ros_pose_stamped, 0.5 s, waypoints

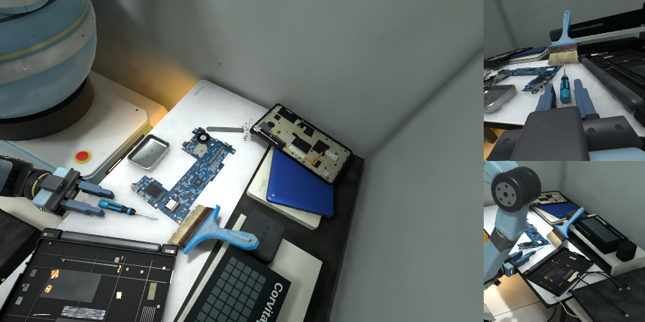R 497 -219 20, 97 23 0, 23 -97 0, 34. Camera 796 -333 595, -11 56 -82, 89 43 17
pose: {position: {x: 0.4968, y: -0.2191, z: 0.0201}, orientation: {x: -0.703, y: -0.081, z: -0.702, w: 0.081}}
gripper: {position: 0.0339}

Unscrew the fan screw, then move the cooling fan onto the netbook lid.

pose: {position: {x: 0.4972, y: -0.2191, z: 0.0175}, orientation: {x: -0.704, y: -0.081, z: -0.701, w: 0.081}}
